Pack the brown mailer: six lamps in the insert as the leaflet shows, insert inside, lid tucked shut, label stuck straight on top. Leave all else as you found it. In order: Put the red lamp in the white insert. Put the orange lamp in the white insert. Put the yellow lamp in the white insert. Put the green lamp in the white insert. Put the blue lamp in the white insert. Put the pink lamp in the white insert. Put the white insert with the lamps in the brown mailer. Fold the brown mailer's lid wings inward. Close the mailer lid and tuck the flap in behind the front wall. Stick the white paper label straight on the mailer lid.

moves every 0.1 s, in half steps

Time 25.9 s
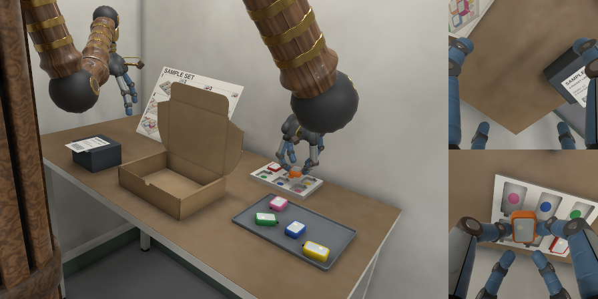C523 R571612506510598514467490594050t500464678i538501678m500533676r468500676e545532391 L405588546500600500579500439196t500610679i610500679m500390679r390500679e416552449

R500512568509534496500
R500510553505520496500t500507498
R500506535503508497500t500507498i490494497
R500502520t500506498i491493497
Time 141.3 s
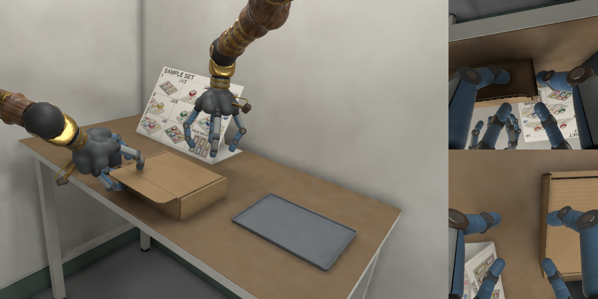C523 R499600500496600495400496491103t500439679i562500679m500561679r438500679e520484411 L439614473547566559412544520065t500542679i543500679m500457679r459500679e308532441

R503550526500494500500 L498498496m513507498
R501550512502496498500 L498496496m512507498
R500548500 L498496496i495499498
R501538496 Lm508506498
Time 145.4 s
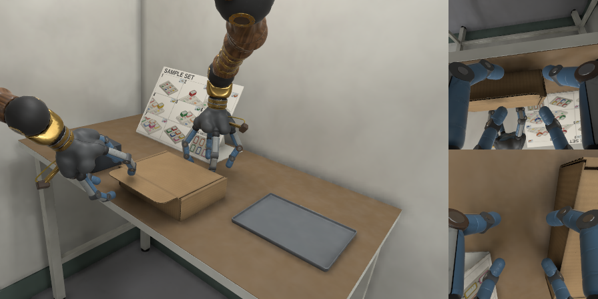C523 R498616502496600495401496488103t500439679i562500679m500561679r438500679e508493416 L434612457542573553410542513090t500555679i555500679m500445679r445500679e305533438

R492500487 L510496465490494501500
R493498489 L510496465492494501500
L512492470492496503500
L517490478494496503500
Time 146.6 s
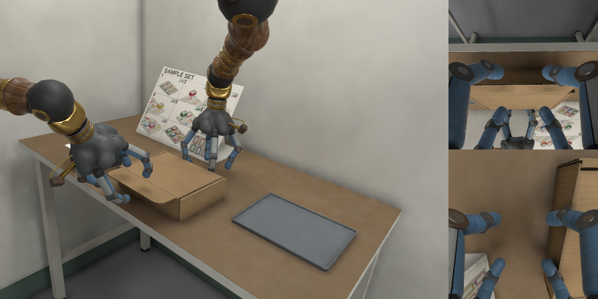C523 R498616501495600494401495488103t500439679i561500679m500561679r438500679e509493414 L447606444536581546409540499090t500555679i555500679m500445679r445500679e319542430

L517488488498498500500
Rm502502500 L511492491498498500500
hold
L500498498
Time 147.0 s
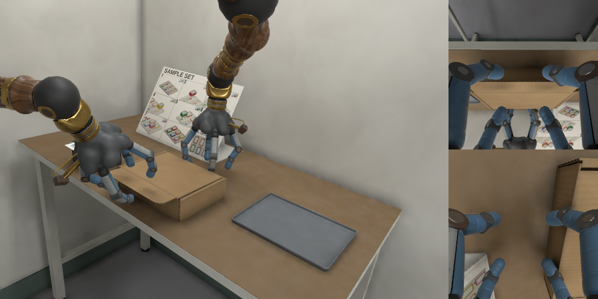C523 R498616501495600494401495488103t500439679i562500679m500561679r438500679e509493414 L449605443535582545408540498090t500555679i555500679m500445679r445500679e322544428

hold
Rm503502500
L498498500
Rm502503500 L500498502
R498498498 L503500506
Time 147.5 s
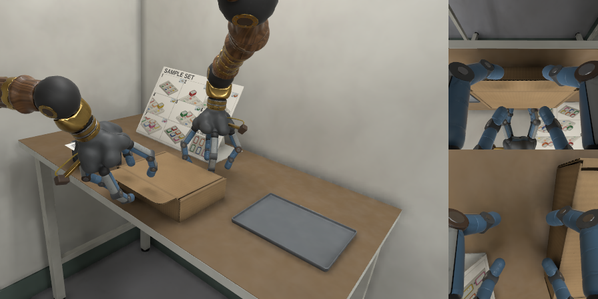C523 R498616501495600494401495488104t500439679i562500679m501562679r438500679e509493414 L449605443535582545408540498090t500555679i555500679m500445679r445500679e322543428

L505502509
L508500513
L510500515
L510502515
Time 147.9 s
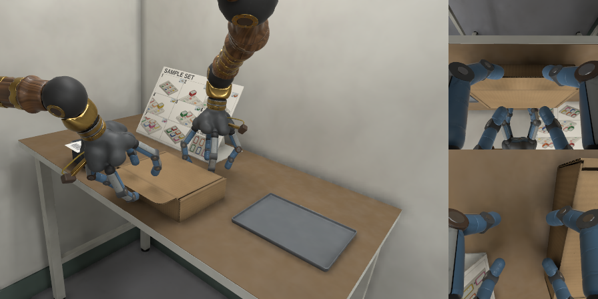C523 R498616501495600494401495488104t500439679i562500679m501562679r438500679e509493414 L452605446535582545408540498090t500555679i555500679m500445679r445500679e324544428

Rm500501500 L510504515
L510506513
L507508511501500496500
Ri500501500 L508510513505500495500t500498500
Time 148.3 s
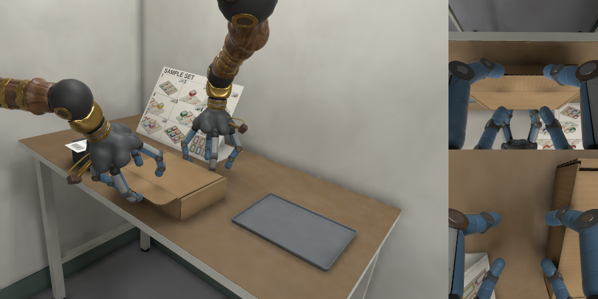C523 R498616501496600494401495488102t500439679i561498679m499560679r438500679e509493415 L453607449535582545409541498092t500557679i556502679m500445679r445500679e325544428

L508508513509500493500i498498500
Rm503504501 L510502513509500491500i498497500
Ri503504500m505506501 L510492515511500491500t500496499i497496500
L510482517513502490500t500495499i497495500
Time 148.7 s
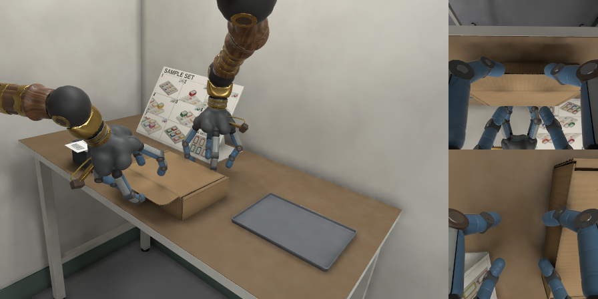C523 R498615502496600494401495488098t500439679i557496678m496557678r438500679e509493415 L455607450539578550410545500095t500559679i557504679m500445679r445500679e325544428

Ri506506500m507509501 L510474519513502490500i494495499m500505499r505500499
Ri507507501m508511501 L511472521513500490500t500491498i491495498m500508498r509500498
Ri509508501m509513501 L513474523515500488500
Ri511509501m510515501 L516478528516500486500
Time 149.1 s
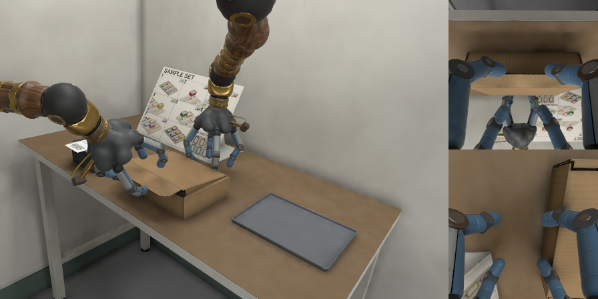C523 R499615502496600494401495488096t500439679i555495678m494555678r438500679e509493415 L456601451542572554413549503088t500560679i556506678m500452677r453500677e324544428

Ri512510501m511516501 L520486534520500483500
Ri514511502m511518501 L523496537520500483500
Ri505504501m506510500 L519504520513502490500t500502501i504499502m500492502r491500502
Ri500499500m501501500 L514504518i506500502
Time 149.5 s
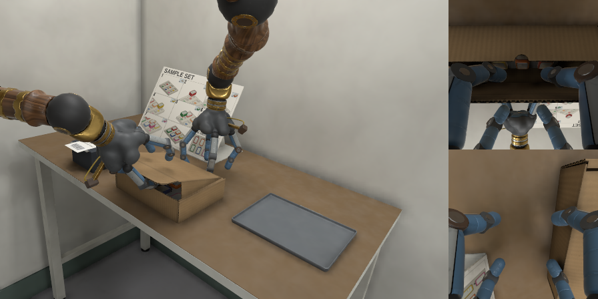C523 R498616501496600494401495488112t500439679i568505679m505571679r438500679e509493415 L461601459547563561417554509084t500553678i551500678m500449678r450500678e325544428

Ri496497500m500497500 L512506515494500503500r493500501
Ri495495499m499495500 L510506513485500510500
Rm498494500 L507504511478500517500
Ri497498500m496494500 L507504511474500521500
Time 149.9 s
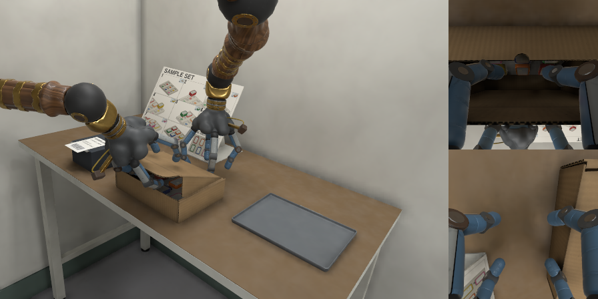C523 R498616501496600494401495488107t500439679i563501678m503565679r438500679e509493414 L463603462541574553412547502090t500554679i555500679m500445679r446500679e329544429

L505504509472500522500
L505504507470500522500e549478536
L505506505470500522500
Rm499499500 L503510506471500524500m502502500
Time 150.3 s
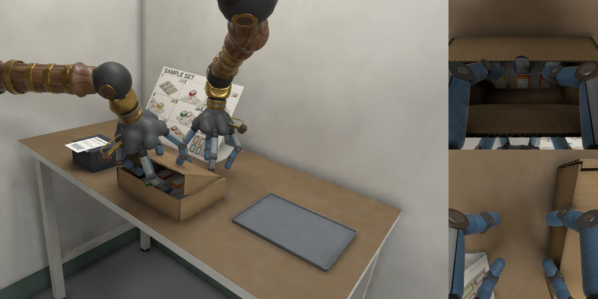C523 R498616501496600494401495488104t500439679i562500679m501562679r438500679e509493414 L464604463528589536405532494092t500555679i555500679m497443679r443498679e339540436

L500512502471500524500m503503500r503503500
L496512497470500522500m504504500
L488514485472500520500m505504500r503504500
L479512474476500519500t500501501m505505500r504504501
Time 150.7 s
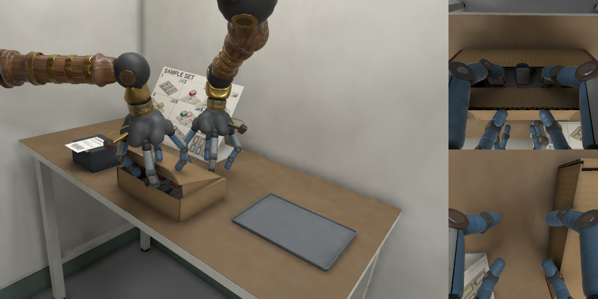C523 R498616501496600494401495488104t500439679i561500679m500562679r438500679e509493415 L463605461517596522403520490093t500555679i555501679m497442679r442497679e347536440

L474510469480500517500m506506500r506505500
L474510471482500516500r506504499
L474514471482500516500m505505499r506505499e517490510
L477514475484500514500t500498499m504505499r506504499
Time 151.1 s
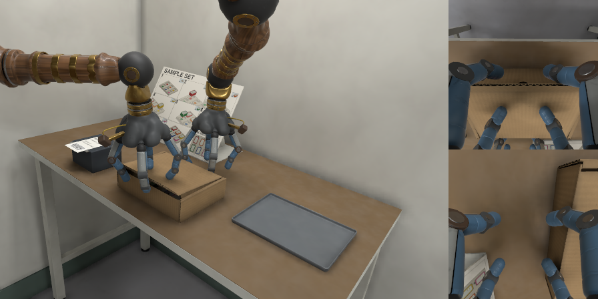C523 R498616501496600494401495488104t500439679i561500679m500562679r438500679e510493414 L458608454507599509401508488091t500556680i555500679m502446679r446501679e349536441

L482514482487500512500
L486514486491500509500r503502500
L489510491m500501500
L491510495495500505500t500498499m500501500r501501500
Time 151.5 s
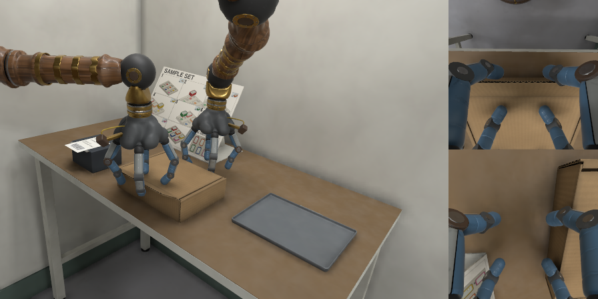C523 R498616501496600494401495488104t500439679i561500679m500562679r438500679e509493414 L456609452504600504401504488089t500555679i555500679m502447678r447501678e349536441

Lm500501500
L493510495r500501501
Lm499501501r500501501
Lr500501501
Lm499501501
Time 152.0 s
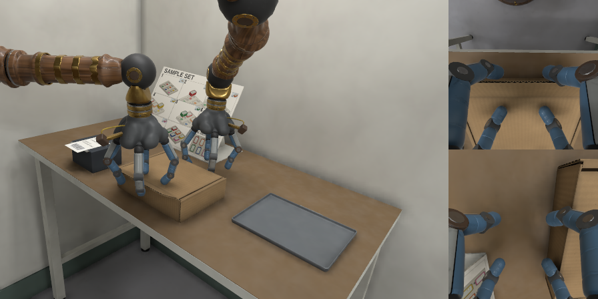C523 R498616501496600494401495488104t500439679i561500679m500562679r438500679e509493414 L456609452503600504401504488089t500555678i555500679m501446678r447501678e350536441

L494506497r500501501
L493500495t500499500r499501501
L489490491498500502500m499501500
L486482488
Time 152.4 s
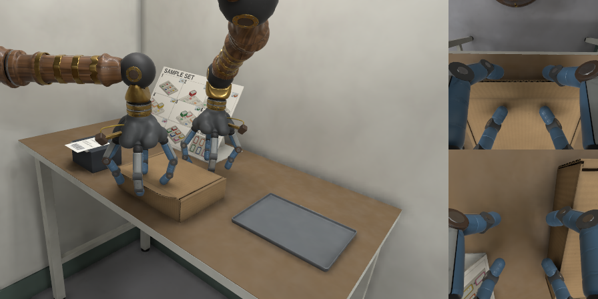C523 R498616501496600494401495488104t500439679i561500679m500562679r438500679e509493414 L455608451503600503401503488089t500555679i555500679m500446679r445501679e349536440

L482476482502500500500m500499500r500500501
L481474476507500495500r500499500
L484472482517500488500t500501501
L488470487522500483500t500501500r500499499e458510487
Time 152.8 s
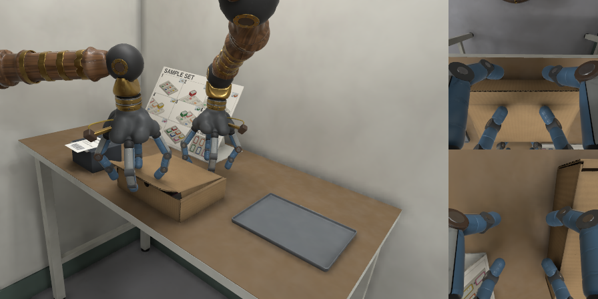C523 R498616501496600494401495488104t500439679i561500679m500562679r438500679e510493414 L453603447506600507401507488089t500554679i555500679m500446679r445501680e343539437

L493468493526500481500
L500470498528500480500
L509476509526500479500
L519484522526500479500
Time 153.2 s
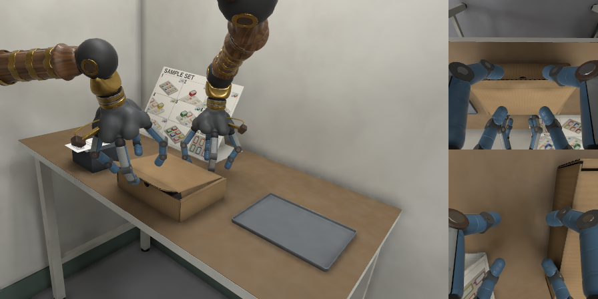C523 R498616501496600494401495488104t500439679i561500679m500562679r438500679e509493414 L453596448523593529404526492090t500555679i555500679m500446679r445500679e334541435

L521494526524500481500
L519504524520500483500
Rm502502500 L510516519517500488500t500498500
Ri504504500 L503528508513500490500t500497500i497495500
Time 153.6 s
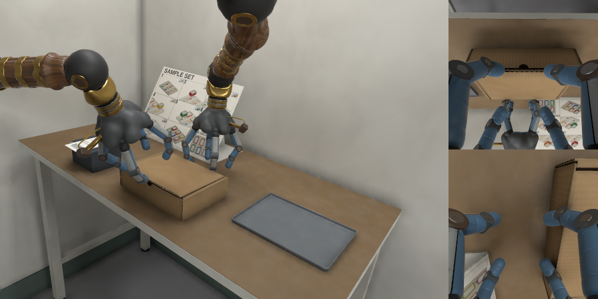C523 R498615501496600494401495488100t500439679i559497679m497558679r438500679e509493415 L457595452532586541407537496093t500558679i557504679m500446679r445500679e331541433

Rm504505500 L496532500511500493500t500496500
Ri506506500m506507500 L494534501509500493500t500495500i496493500
Ri508507501m507508501 L494532503509498491500
Rm507509501 L497530504511500491500t500494500i496493500
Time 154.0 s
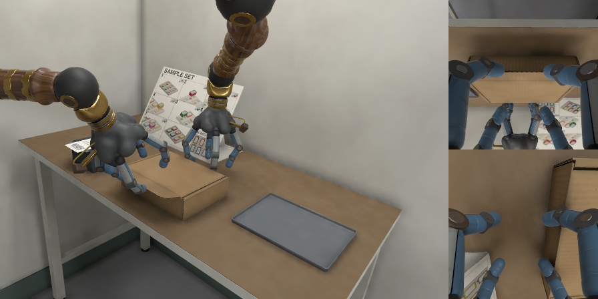C523 R498615502496600494401495488098t500439679i558496678m496557678r438500679e508493415 L455602450535582546409541498092t500557679i557503679m500446679r445500679e327543431

Ri509508501m508510501 L499528504511500491500i495493500
Ri509509501m508511501 L501526506511500491500t500494500i495492500
Ri510509501m508512501 L503524508511500491500
Ri510510501m509512501 L505520509513500488500i494492500
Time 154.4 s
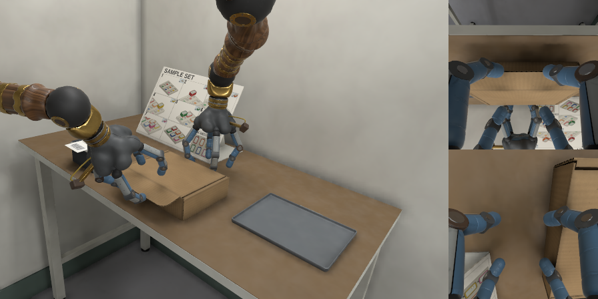C523 R499615502496600494401495488100t500439679i559497678m498558678r438500679e508493415 L455607450538578550410544500091t500556679i557502679m500446679r445500679e325543429

Ri510510501m509513501 L505514511511500491500t500494499i494492499
Ri511510500 L505508511509500493500t500493499i493491499
Ri511509500m509513501 L503504510
L503502508503500496500t500494499
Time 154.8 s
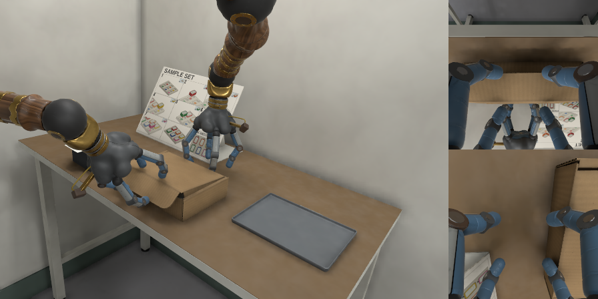C523 R499615502496600494401495488104t500439679i562501679m501562679r438500679e509493415 L456610451542573554412548503089t500554679i556499679m500446679r445500679e324544428

Ri508506501 Lt500496499
Ri506504501m502506501 Lt500497499i494497499
Rm502505500 Lt500498499
Ri505502500m501504500 L499498504t500499499i494498498
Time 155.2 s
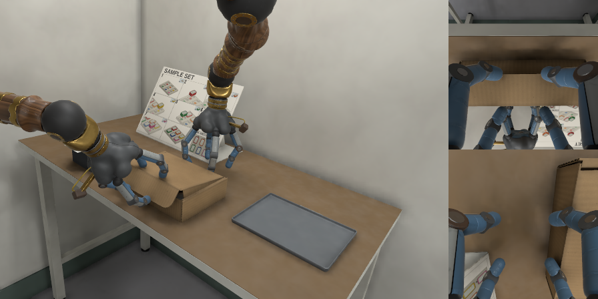C523 R498615502496600494401495488107t500439679i564503679m504566680r438500679e509493415 L456610451543572554413549504088t500552679i555497679m500445679r445500679e324544428

Ri504502500m500503500 L499496504i494499498
Ri504501500m499503500 L501492506502500498500m501500499
Ri504501500m499502500 L501488508503500496500t500499500i494500499
Ri503500500m498502500 L501486508505498495500t500500501i494500499
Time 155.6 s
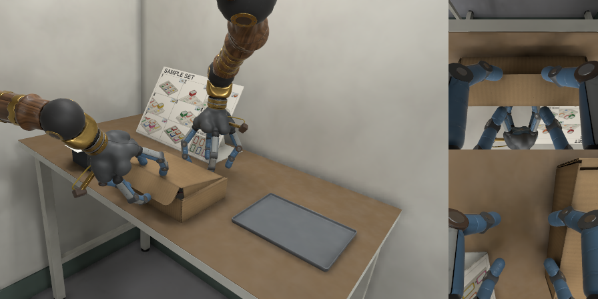C523 R498615501496600494401495488107t500439679i564502679m502565679r438500679e509493415 L456608451544571555413550504088t500553678i555497679m500445678r445500679e323543428

Rm498501500 L503486508505498495500i494501499
L503484510i494501499m500500501
Ri503500501m499500500 L503484512504500498500t500500499
L505484511505500495500i494500499
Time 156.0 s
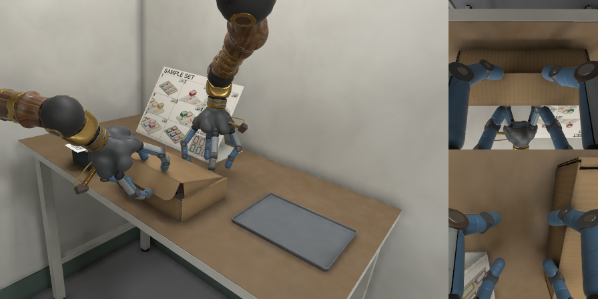C523 R498615501496600494401495488106t500439679i563501679m500564679r438500679e509493415 L457605452545569557414551505090t500554679i555499679m500445679r445500679e324543428

Ri502500501m500499500 L505486511i494500499
L505488511t500499500
Ri501501500m500499500 L503490512
Rm501499500 L503492510
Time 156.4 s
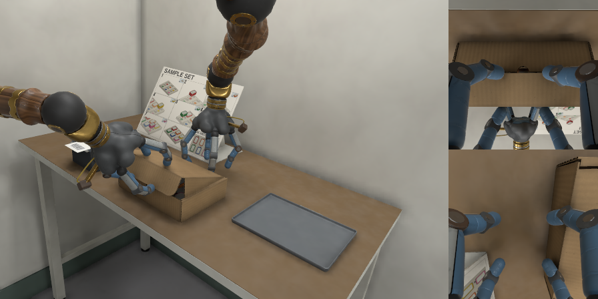C523 R498615501496600494401495488105t500439679i563500679m499563679r438500679e509493415 L458602454546568558415552506090t500555678i555500679m500445679r445500679e324543429

Rm501499500
Rm501499500
hold
Ri501502499m501499499 Lt500499501
hold
Ri501502500 L501498508
Rm501500500 L503498510t500499500
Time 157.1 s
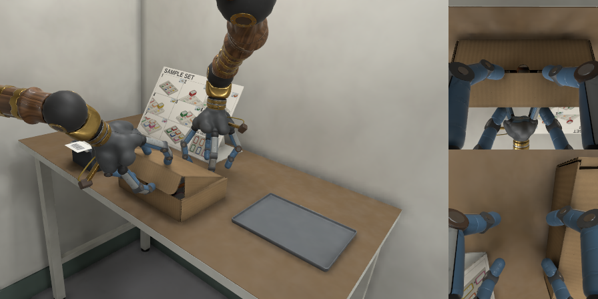C523 R498616501496600494401495488103t500439679i562500678m500561678r438500679e509493415 L459602455545568558415552506090t500555679i554500679m500445679r445500679e324543429

L508498513i495499499
L510500517
Ri501502500 L512500519500500500500
L513500521498500502500t500499499
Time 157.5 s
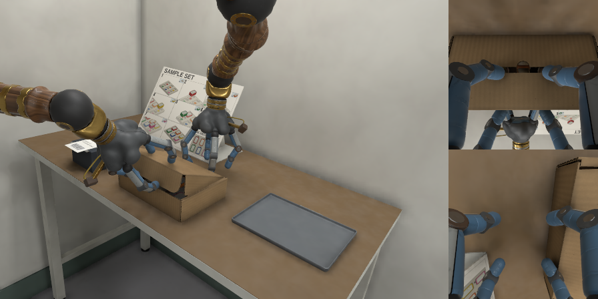C523 R498616501496600494401495488103t500439679i562500679m500561678r438500679e509493415 L461602457545568558415552506090t500555679i554500679m500445679r445500679e326543429

L513502521493500505500i496499499
Rm502501501 L510504519489500507500
Ri501502501 L508504517482500514500i497499500
L508506515476498519500i498499500
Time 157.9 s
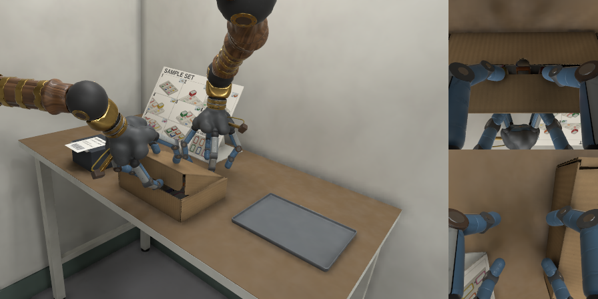C523 R498616501496600494401495488103t500439679i562500679m500561679r438500679e509493415 L464603461540576551411546502090t500554678i553499678m500445679r445500679e331542432

L508506513472498522500
Ri500502500 L505506511471500524500i499500500e553474540
Rm501501500 L503508512471500524500e556470543
L503508508470500522500t500499500m501502499e557470537
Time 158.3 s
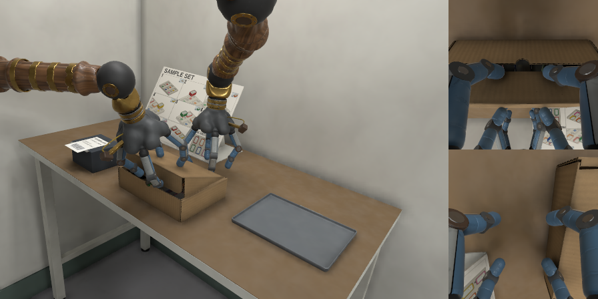C523 R498616501496600494401495488103t500439679i562500679m500561679r438500679e509493415 L465605463526590534405530493093t500556679i555501679m499443679r444499679e342538439

L498506500474500521500m502503499
L493506491476500519500
L486506484478500517500t500497500i497497500
L481508478480500517500t500496499m504505500r504504500
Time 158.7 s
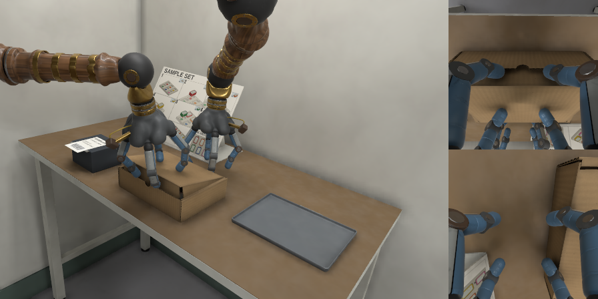C523 R498616501496600494401495488103t500439679i562500679m500562679r438500679e509493415 L463606461514597518402516489095t500556679i555501679m497442679r442497679e349534443

L483510478480500517500i497497499
Rm501501500 L486512482480500515500t500500499i501500500m503504500r504503500
L488512487485500512500t500501500i502501500r502501500
L491512491491500507500
